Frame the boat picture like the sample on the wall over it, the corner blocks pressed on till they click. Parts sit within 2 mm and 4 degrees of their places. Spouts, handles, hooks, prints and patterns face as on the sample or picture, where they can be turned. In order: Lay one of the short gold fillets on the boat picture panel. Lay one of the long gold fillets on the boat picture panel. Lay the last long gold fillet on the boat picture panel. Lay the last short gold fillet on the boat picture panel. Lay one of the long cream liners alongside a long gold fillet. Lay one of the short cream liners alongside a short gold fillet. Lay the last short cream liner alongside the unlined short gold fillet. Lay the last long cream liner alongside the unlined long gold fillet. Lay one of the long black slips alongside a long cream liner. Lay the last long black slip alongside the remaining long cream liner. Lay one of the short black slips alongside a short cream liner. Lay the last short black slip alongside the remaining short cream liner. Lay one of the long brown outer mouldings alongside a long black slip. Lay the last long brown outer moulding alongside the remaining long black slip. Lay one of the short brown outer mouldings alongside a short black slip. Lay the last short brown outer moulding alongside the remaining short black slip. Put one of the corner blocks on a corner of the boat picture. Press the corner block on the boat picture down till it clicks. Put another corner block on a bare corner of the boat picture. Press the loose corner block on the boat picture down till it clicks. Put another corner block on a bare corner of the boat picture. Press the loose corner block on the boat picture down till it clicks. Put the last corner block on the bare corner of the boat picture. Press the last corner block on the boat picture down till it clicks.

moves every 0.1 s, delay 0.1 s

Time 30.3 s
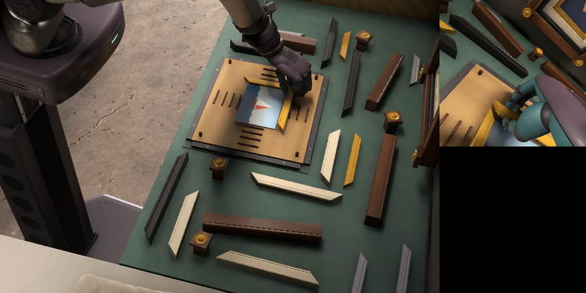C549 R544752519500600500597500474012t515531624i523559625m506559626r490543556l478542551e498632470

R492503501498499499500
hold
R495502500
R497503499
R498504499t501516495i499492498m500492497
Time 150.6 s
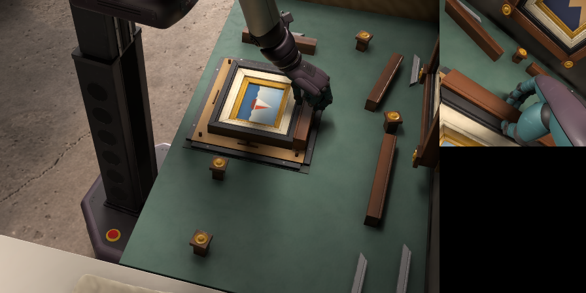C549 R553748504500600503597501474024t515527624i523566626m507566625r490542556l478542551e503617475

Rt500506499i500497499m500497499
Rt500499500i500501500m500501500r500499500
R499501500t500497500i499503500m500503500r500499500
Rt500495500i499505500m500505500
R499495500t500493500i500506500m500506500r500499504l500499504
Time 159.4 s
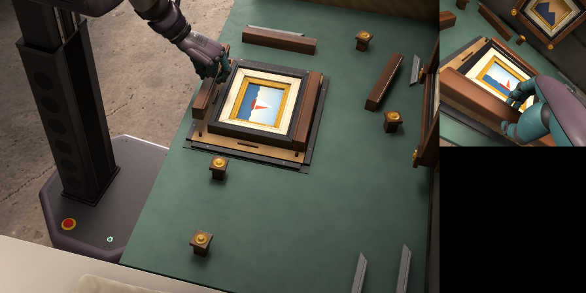C549 R494742518509600498596491475025t515526624i524566625m506566625r490543556l478541551e448622475

R499514500
R499507501
hold
hold
hold
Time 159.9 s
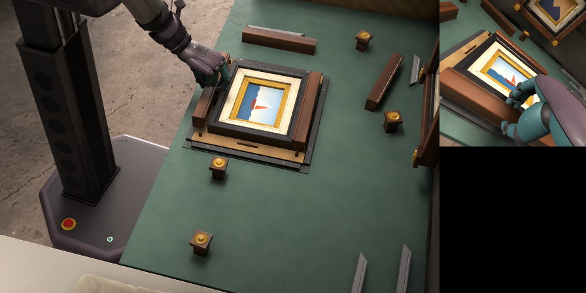C549 R494747518509600498596491475025t515526624i524566625m506566625r490543556l478541551e449627474

R501500500501500501500
R504501499
R506501498501500501500
R506502498501500501500
R505502499
R503502499
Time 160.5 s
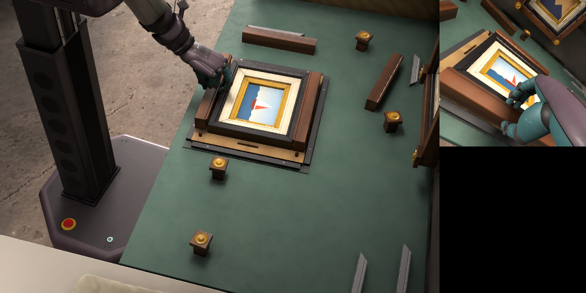C549 R496748517507600499596492474025t515526624i524566625m506566625r490543556l478541551e450626474

R501502500
R500502501t502516496i498492498m500492497
R499502501t501505499i499497499m500497499
Rt500499500i500501500m500501500
Rt500497500i501503500m500504500
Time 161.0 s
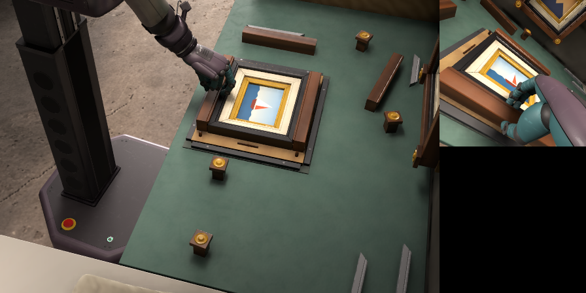C549 R497749517507600499596493474025t515525624i523566625m506566625r490543556l478541551e451627474

Rt500496499i501506500m500506500
R500494500t500496499i500506500m500509500r500498504l500500503e496494501
R502487501t500497500m500508501l500499503e496486504
R510480502500501500500t500499501m500504501r500498507l501498506
R520477504500502501500t500499500i500502500m500501500r500500504l500499504
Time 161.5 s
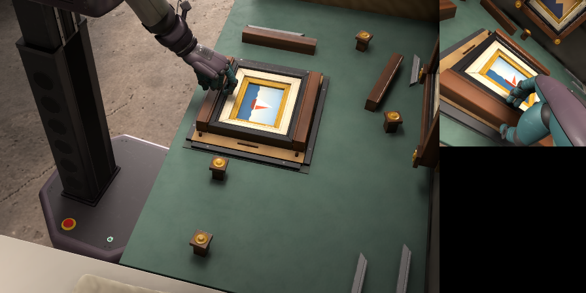C549 R497747517507600499596493474039t515520624i524573625m506575625r490541559l478541553e450624475

R537482507500503501500m500499500r500500502l500500503
R552489509500503501500r500500502l500500502
R566495511500504501500r500500502e548491529
R574498512500505501500t500500501
R578498514501505501500r500500502l501500501
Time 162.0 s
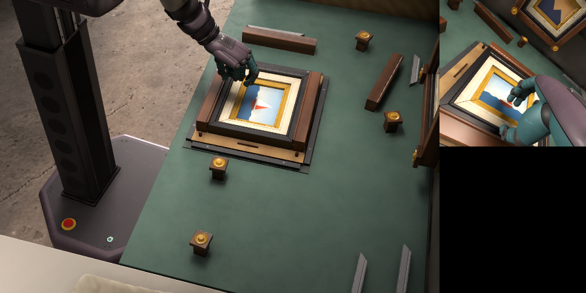C549 R512742519506600499595494471040t515519624i524574625m506574625r490541564l478540558e462617483

R580498514501505501500
R580498514500505501500r500499501e548501541
R581498514500505501500r500499501l500500501
R581498514500505500500
R581498514500505500500e542511546
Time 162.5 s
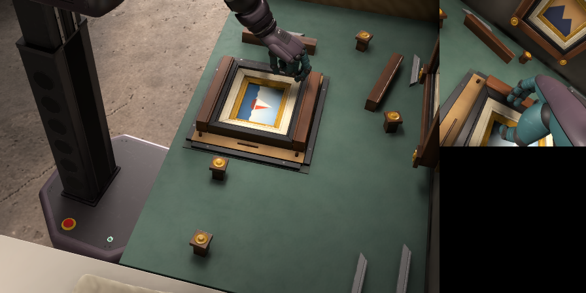C549 R544742524503600499593496464040t515519625i524574625m506574625r490540566l479540559e481617499

R580498513500506501500e539515545
R580498513500506501500e537522543
R580498513500506501500e534529539
R579499512500505500500e531539531
R574500512501505500500
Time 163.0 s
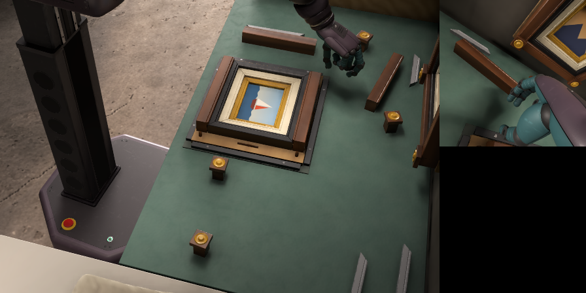C549 R577742530502600499590498457040t515519625i524574625m506574625r490540566l479539560e497623517

R567502510501504500500
R553508507500504500500
R538514504500503500500
R522518501
R510517500
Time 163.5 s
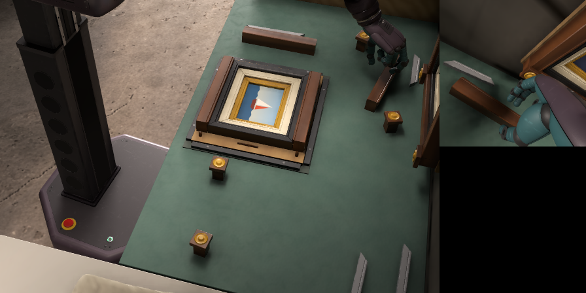C549 R604745535500600499588499452040t515519625i524574625m506574625r490540566l479540560e507645527

hold
R500505499
hold
hold
hold
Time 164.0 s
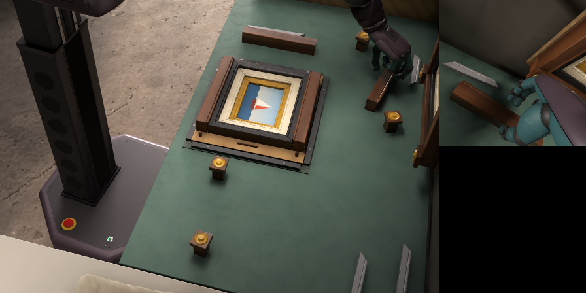C549 R606749535501600499588499452040t515519625i524574625m506574625r490540566l479540560e508648528

hold
hold
R498499499
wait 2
R498504499
R498509499
R498513499
R499512499500500499500
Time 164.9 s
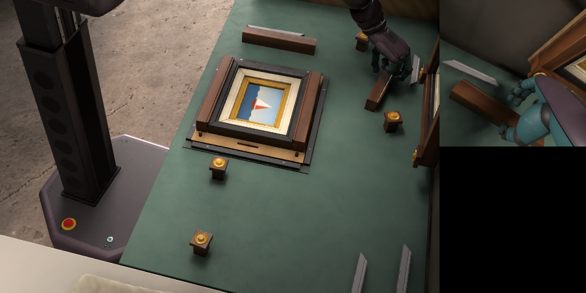C549 R606750535501600499588499452040t515519625i524574625m506574625r490540566l479540560e508649528

R499508499
R499504499t500506500i500496501m500495500
hold
Rt500506500i500495500m500495500
Rt500506500i500493500m500495500
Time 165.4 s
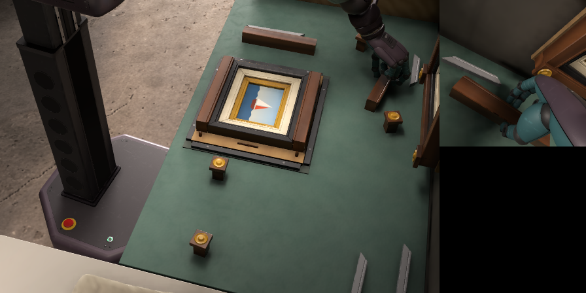C549 R606753534502600499588498452031t515524625i524571626m506570625r490540566l479540560e508652528

Rt500505500i500493500m500495500
Rt500500499i500494500m500497500
Rt500509497i499496498m500496498r500500499l500500499
Rt501518495i499494497m500494497r500500497l500500497
R498497500t502526492i498492497m500491496l501500497
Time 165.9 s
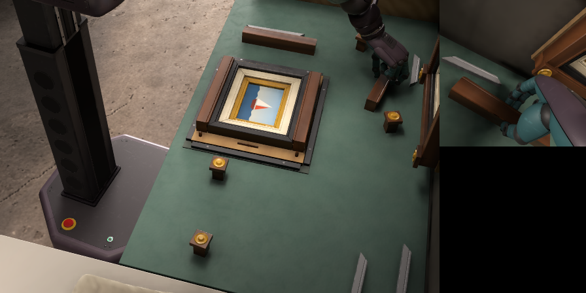C549 R606753534502600499588498452026t515525624i524566626m506567625r490540566l478540559e508652528

R498490500t503523493i499490497r500500497
R497480500500501500500r500500497l501501498
R492467501500504500500m499490496l500500498
R484458502500509500500i498489497r500500497l500500498
R469460505501516500500r500500497l500500498
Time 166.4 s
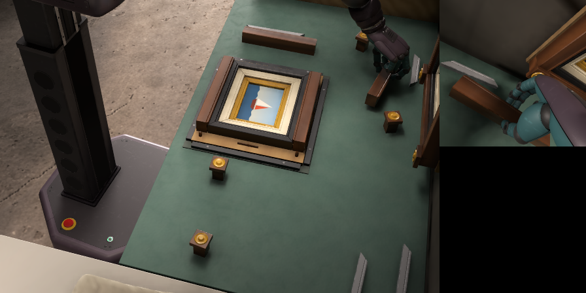C549 R604746535501600499586498449024t515527624i524567625m506567625r490540561l479540555e507644527

R454466508501523500500
R439479511500531500500r500501497l500501498
R428489513500537500500
R421496514500541501500
R419498513500543501500r499501499l500501498e495474520
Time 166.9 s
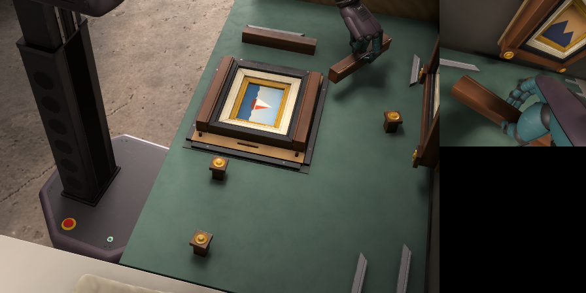C549 R585737538502600500563499422024t515527624i524567625m506567625r490541557l478541552e504628530

R418499513500543501500
R418499514499543501500
R419499514499543501500t501521493r500502499
R422499513500541501500
R432499511500536501500
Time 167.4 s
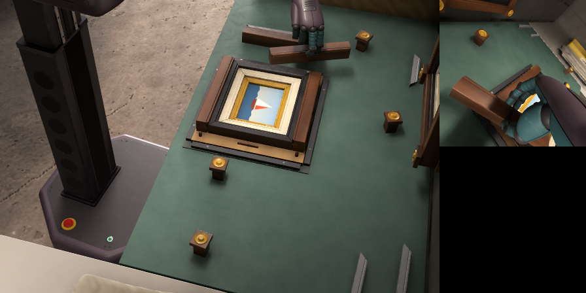C549 R550737544501600498503498400024t515527624i524567625m506567625r490543556l478542551e501618537

R444500510500529501500
R461503507500520501500
R475507505500512501500
R487515502
R494522501
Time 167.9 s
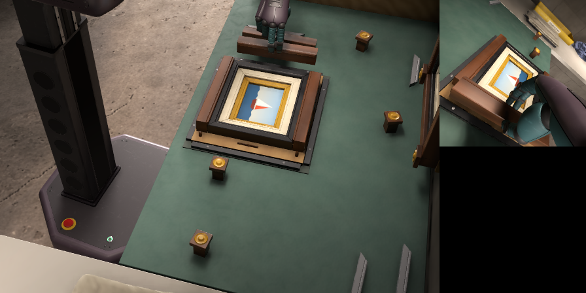C549 R535738546500600498476498403024t515528624i524567625m506567625r490543556l478542550e501617537

R497525500
R498521499500501500500
R498514499
hold
hold
